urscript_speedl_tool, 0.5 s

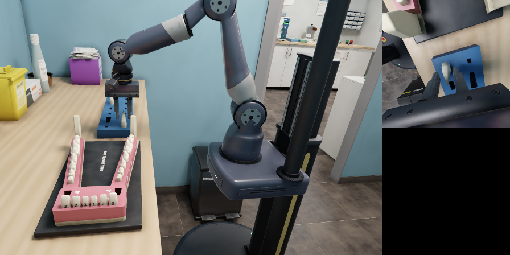R -214 374 872, 0 100 0, -98 0 -19, 31. Base. Camera 453, 3 42 91, 100 -8 0

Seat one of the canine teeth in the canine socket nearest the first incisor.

speedl(in_tool([0.000, 0.001, 0.051, 0.00, 0.00, 0.00]), a=5)
rq_move(184)
set_base([0.000, 0.000, 0.000])
